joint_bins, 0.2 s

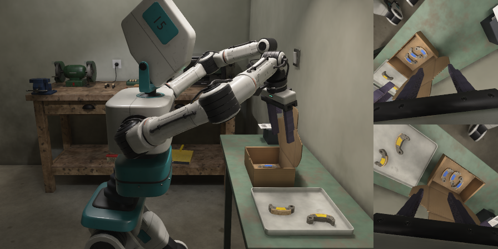R joints 120 27 -94 82 111 -88 32, 525 -89 1054, 21 17 -96, -42 90 7, 70. L joints 124 28 -101 71 119 -91 15, 544 135 1077, 15 -19 -97, 49 87 -9, 70. Torso joints 260. Base. Camera 254 -1210 1418, -4 96 -28, 100 4 -1

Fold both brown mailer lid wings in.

124 116 134 80 134 110 74 139 123 116 130 106 128 126 116 139 128 128 128 128
